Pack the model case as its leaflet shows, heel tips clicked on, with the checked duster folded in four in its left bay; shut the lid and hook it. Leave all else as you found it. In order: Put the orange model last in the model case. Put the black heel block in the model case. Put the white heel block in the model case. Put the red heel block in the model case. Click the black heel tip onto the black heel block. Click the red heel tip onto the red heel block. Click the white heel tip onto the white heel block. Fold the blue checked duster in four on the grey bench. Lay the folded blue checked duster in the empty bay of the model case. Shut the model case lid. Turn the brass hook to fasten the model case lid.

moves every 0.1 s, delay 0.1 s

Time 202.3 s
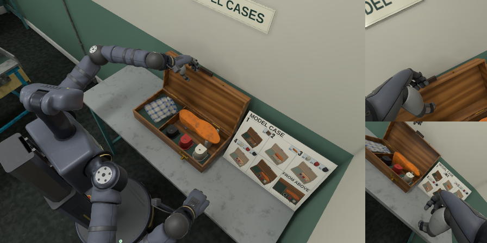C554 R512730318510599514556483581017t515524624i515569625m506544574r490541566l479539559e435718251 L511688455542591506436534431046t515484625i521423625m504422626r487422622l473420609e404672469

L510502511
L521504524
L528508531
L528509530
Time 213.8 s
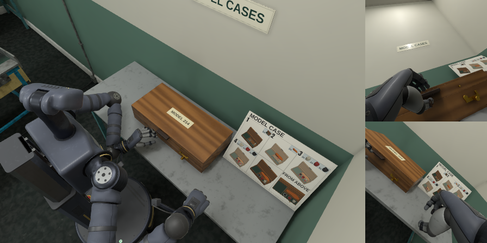C554 R512730318510599514556483581017t515524624i515569625m506544574r490541566l479539559e435718251 L464754405590537524471591469025t515473624i521433625m504433625r488433622l472431609e402745464

Lt547466484i504449491m499457503r498478503l496487500
Lt544449468i504440478m500429487r497450495l491470494
Lt518442457i503456478m500432475r496439482l489457483
Lt491452462i502477484m501458475r497448474l492464480
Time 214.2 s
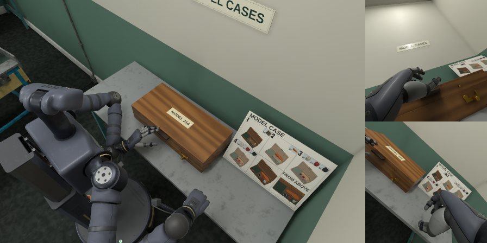C554 R512730318510599514556483581017t515524624i515569625m506544574r490541566l479539559e435718251 L464753405590537524471591469042t568433603i525375613m504375624r485396623l466410607e402745464

Lt487475480i501491492m501489492r499479487l498483489
Lt491492495i499500500m500502501r500493494l500494495
Lt499508506i493523517m499525515r500511508l500501501
Lt494522513i491557527m499575512r502548517l501519510
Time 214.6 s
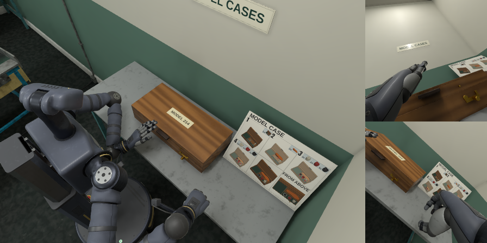C554 R512730318510599514556483581017t515524624i515569625m506544574r490541566l479539559e435718251 L464753405590537524471591469024t558398575i525362603m504354610r483361604l462383591e402745464

Lt484536512i493579519m502596477r505588496l510560507
Lt472544501i497564506m503572456r507583458l515574477
Lt473537494i500535497m503530457r505547450l512553458
Lt482523494r502512468
